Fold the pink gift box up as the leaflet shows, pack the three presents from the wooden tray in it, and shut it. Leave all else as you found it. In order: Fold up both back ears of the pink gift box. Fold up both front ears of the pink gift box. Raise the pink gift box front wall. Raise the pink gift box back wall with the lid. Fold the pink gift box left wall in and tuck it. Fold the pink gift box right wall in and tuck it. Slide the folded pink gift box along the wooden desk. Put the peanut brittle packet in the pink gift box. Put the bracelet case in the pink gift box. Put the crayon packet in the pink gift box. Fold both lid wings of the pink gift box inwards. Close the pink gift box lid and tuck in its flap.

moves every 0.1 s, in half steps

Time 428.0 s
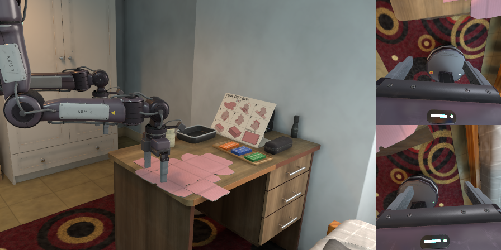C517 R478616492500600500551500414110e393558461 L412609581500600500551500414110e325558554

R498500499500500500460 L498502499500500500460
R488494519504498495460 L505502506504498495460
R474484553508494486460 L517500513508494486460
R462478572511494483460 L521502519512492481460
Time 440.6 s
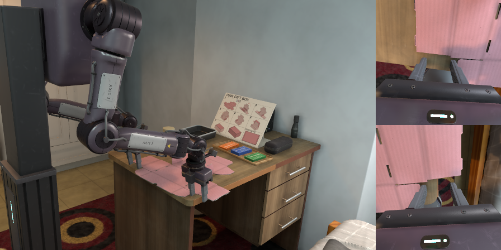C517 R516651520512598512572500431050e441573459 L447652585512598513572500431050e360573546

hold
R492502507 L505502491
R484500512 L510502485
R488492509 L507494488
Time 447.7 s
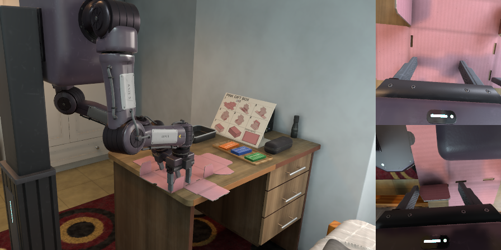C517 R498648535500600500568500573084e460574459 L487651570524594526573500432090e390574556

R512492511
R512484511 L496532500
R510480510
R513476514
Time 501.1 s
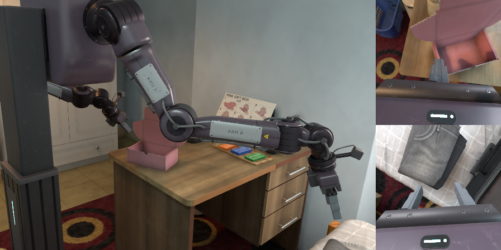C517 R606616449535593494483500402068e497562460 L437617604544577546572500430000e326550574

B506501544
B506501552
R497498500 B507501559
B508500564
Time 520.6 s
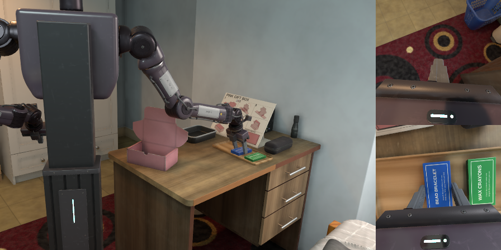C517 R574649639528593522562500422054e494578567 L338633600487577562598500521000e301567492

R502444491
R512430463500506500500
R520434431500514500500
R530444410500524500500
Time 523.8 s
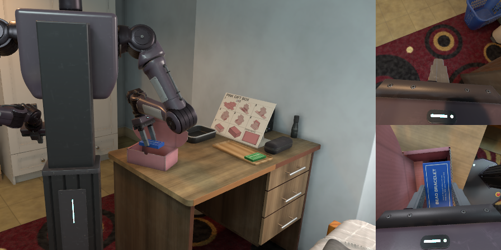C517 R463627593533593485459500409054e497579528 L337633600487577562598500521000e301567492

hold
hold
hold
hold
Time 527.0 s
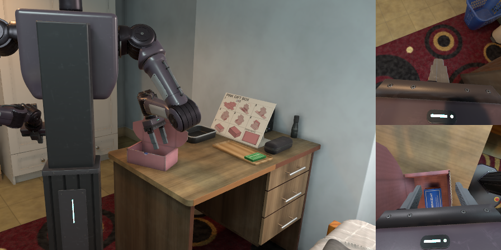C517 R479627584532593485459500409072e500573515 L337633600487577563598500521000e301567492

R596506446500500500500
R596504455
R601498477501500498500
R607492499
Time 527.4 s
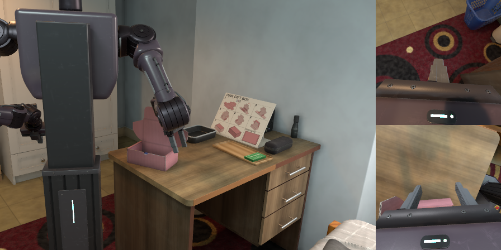C517 R501626577532594485459500409072e491567497 L337633600487577563598500521000e301567492

R607488518
R605486529
R606486535500488500500
R606488535500476500500
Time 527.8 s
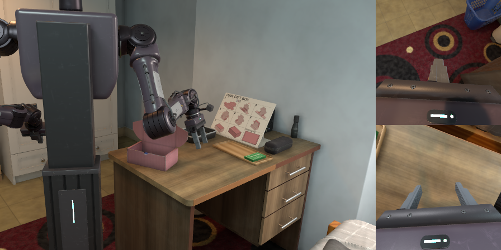C517 R524623583532594487464499407072e480577504 L337633600487577562598500521000e301567492

R607492531501468498500
R608496526501464498500
R609500522500464497500
R608502519500464497500
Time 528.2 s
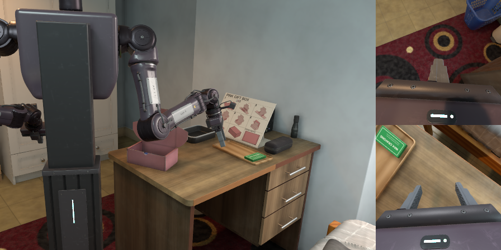C517 R548621589536593496490499401072e474586519 L337633600487577562598500521000e301567492

R608504519500464500500
R607504521500464500500
R605506527501464498500
R601510534501464498500
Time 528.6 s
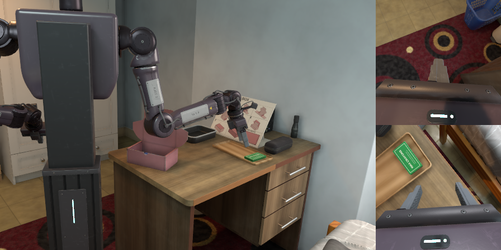C517 R571622594535593505517499401072e477589540 L337633600487577562598500521000e301567492

R586518555501464498500
R569528577502464501500
R550536590502462501500
R536538594501462498500
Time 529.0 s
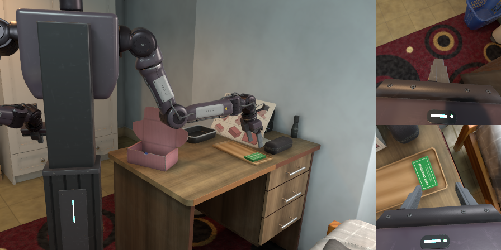C517 R586629610532594515543500410072e489584555 L338633600487577562598500521000e301567492

R523530579501464498500
R514520555503466500500
R504510529503478500500
R498504509
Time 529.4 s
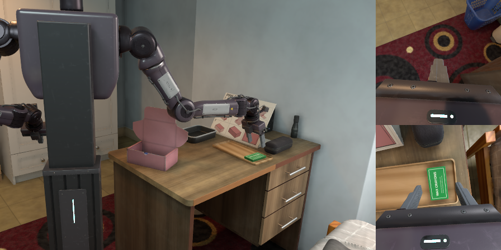C517 R589632620528594521560500420072e496579562 L338633600486577562598500521000e301567492

hold
hold
hold
hold
R499530502500498500500
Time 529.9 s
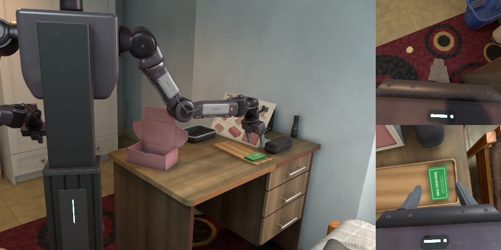C517 R589632620529593521560500420072e496579562 L338633600486577562598500521000e301567492

R499560502500496500500
R499572502500496500500
R500566500
R498544499
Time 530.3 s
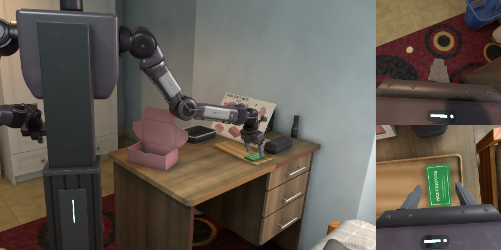C517 R589646621528594522562500421072e498577563 L338633600487577562598500521000e301567492

R497524497
R500510497
hold
hold
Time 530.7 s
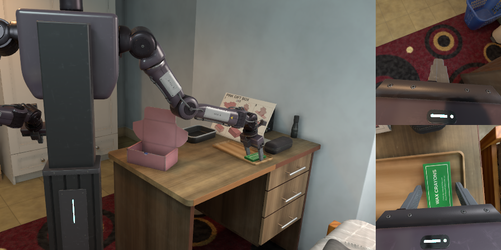C517 R589650621528593522562500421072e499577563 L338633600486577562598500521000e301567492

R498500499500500500475
hold
hold
hold
hold
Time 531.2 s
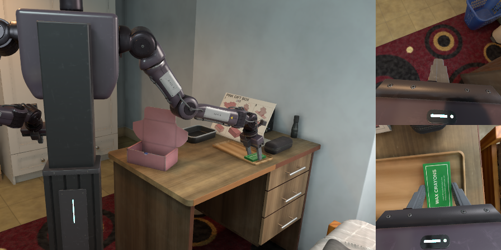C517 R589650621528594522562500421055e499577563 L338633600486577562598500521000e301567492

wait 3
R500502497500500500490
R500496497
R498474499
R494446498
R476426485501508498500
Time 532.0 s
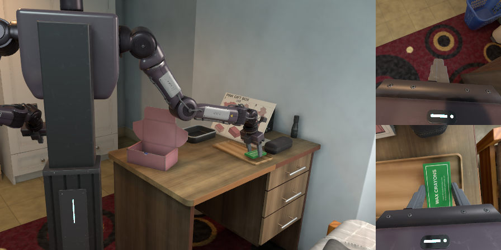C517 R588644621528594522562500421055e497578562 L338633600486577562598500521000e301567492

R453418472500516500500
R435424462500522500500
R426434458500526500500
R419452454499528502500
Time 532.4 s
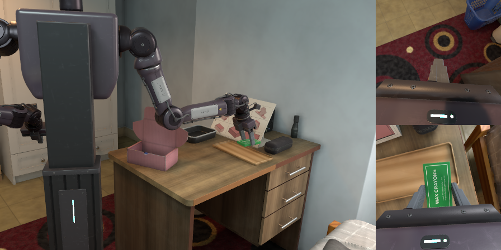C517 R575627613532593517549500413055e483586554 L337633600486577562598500521000e301567492

R413466449499530502500
R408482445500530500500
R405494445500530500500
R404502444502530501500
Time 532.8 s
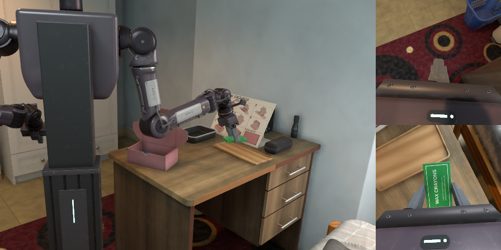C517 R556621602535593510528499404055e471590537 L337633600486577562598500521000e301567492

R404504444500528503500
R404504444499528502500
R402506446500530500500e495466395
R403510449500530500500
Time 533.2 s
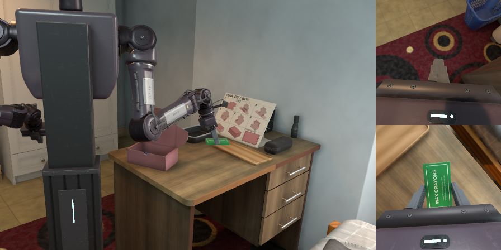C517 R534621590536593502506500400055e467585514 L337633600487577562598500521000e301567492

R403514451499530502500
R399520456500530503500
R398522460502528501500
R397522465499528502500
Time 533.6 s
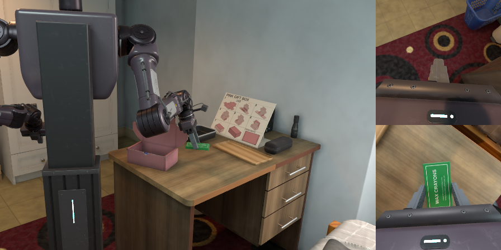C517 R512624581536593495484501401055e478572496 L337633600487577563598500521000e301567492

R395522471499530502500
R394520491499530502500
R395516512499528502500
R400510534499520502500
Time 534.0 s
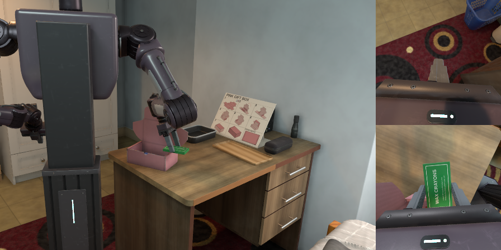C517 R489627579534593487463500407055e498566502 L337633600487577563598500521000e301567492

R407504548499510502500
R407502553
R410504553
R429502543
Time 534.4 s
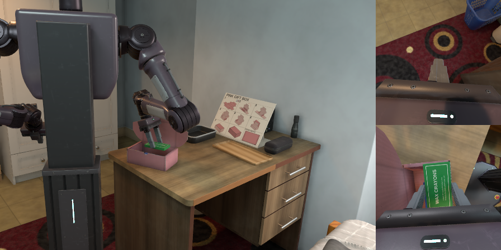C517 R469628590533593485459499409055e499577523 L337633600487577562598500521000e301567492

R453502529
R476504514
hold
hold
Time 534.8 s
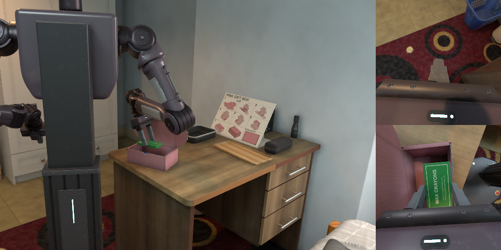C517 R462628594532593484459499409055e496580529 L337633600487577562598500521000e301567492

hold
R508524512503502500500
R514546524
R510558519
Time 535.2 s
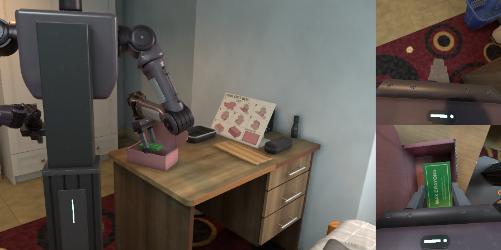C517 R463633597532593485458500409055e494581530 L337633600487577562598500521000e301567492

R505560507
R501546498
R500526497501500498510
R500512497500500500509
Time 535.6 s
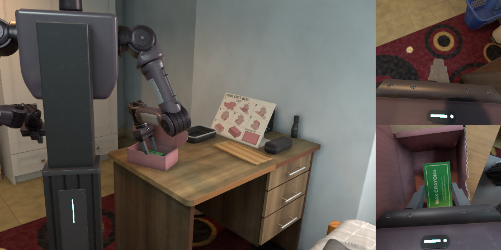C517 R464642598533593485458500409055e492582530 L337633600487577563598500521000e301567492

hold
hold
hold
hold
hold
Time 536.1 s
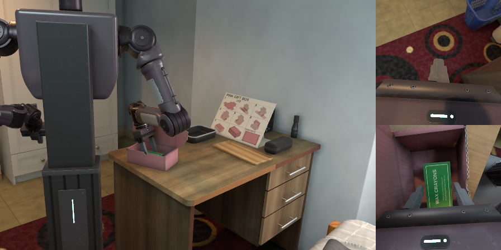C517 R464643598532593485458500409064e492583529 L337633600487577562598500521000e301567492

hold
R501472498 L502502501
R500440497e513492500 L502502504
R496428486e517490498
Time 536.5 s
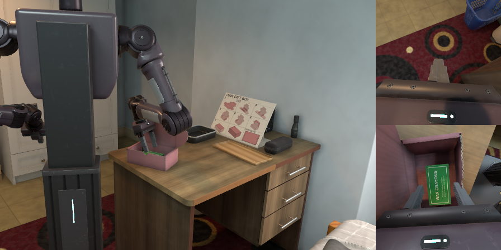C517 R464634597532594485458500409064e493582529 L337633601487577562598500521000e301567492

R497432472500500500470e522486492
R528460453e532472461
R562488437e536456428
R578502430e531444412 L501500498502500501500
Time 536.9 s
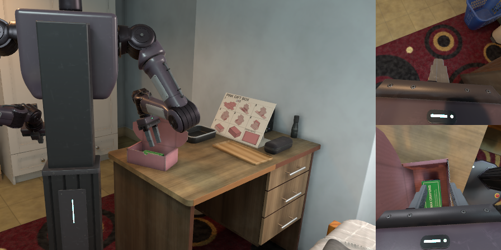C517 R472626586532594485458500409041e500575520 L337633601487577563598500521000e301567492

R580502431e518440409
R579502435e499440406
R579502441e477446409
R589502461e450472423
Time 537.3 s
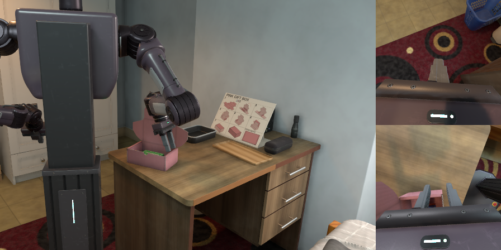C517 R490626573532594485458500409034e498563499 L337633601486576563598500521000e301567493

R597502486e428506452
R597504515e433536494
R589504537e453552529
R568504540e477546541
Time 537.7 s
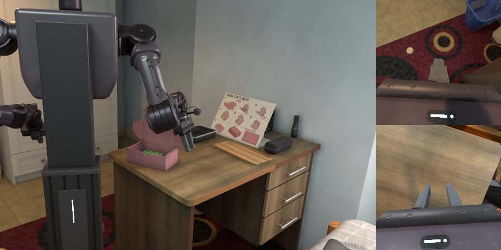C517 R510626577532594485458500409034e483570496 L337633601486576563598500521000e301567493

R547504531e493532533
R524504515
R507502504
hold
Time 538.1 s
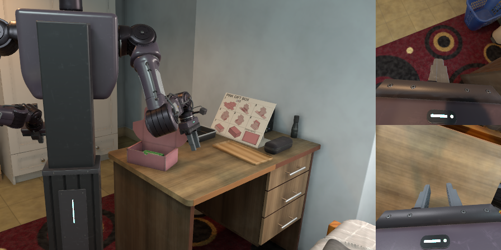C517 R514626580532593485458500409034e482574501 L337633601486576563598500521000e301567493

R498502499
hold
hold
R500498500 L501498498
R501486498e501484498 L501486498e498482499
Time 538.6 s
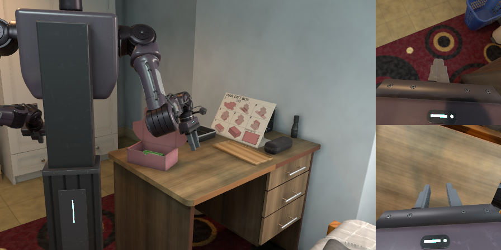C517 R514626580532593485458500409034e482574501 L338633601486577563598500521000e301567493

R500470497e500466497 L500470497e498464499
R500458497e501456498 L498458499e497454497
R498450499e504456498 L500450497e496452499
R500452500e504456498 L501452498e496454499
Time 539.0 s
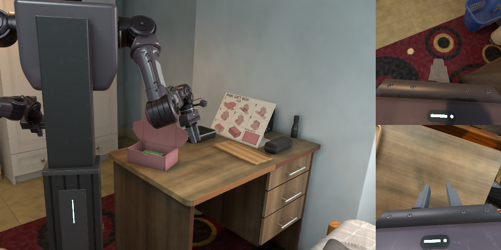C517 R514616580532593485458500409034e482566501 L337623601486576563598500521000e301559492

R501460498e503456500 L501458498e497456500
R501464498e501458498 L500462500e498458499
R501464498e501458498 L500464500e498458499
R500462497e501458498 L501464498e498458499
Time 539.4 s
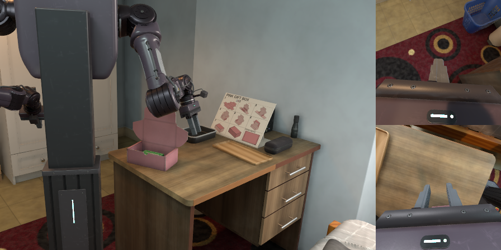C517 R514607580532593485458500409034e482556501 L337614601486577563598500521000e301549492

R498470499e500460500 L501470498e500460500
R498486499e500470500 L501484498e500472500
R501498498
hold
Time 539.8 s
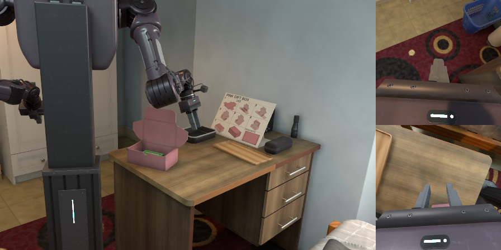C517 R514603580532593485458500409034e482550501 L338610601486577563598500521000e302544493

hold
hold
hold
B498500496
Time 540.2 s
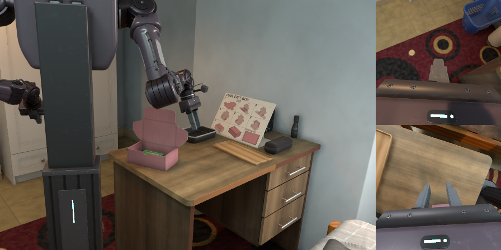C517 R514603580532593485458500409034e482551501 L338610601486577563598500521000e302544493

B493499486
B486499472
B479499459
B474499448
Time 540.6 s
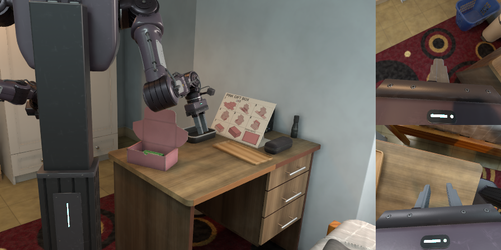C517 R520603567531593482451500413034e482550489 L346610601491577564599500513000e301544495

B469499439
B466499433
B464499429
B464500428
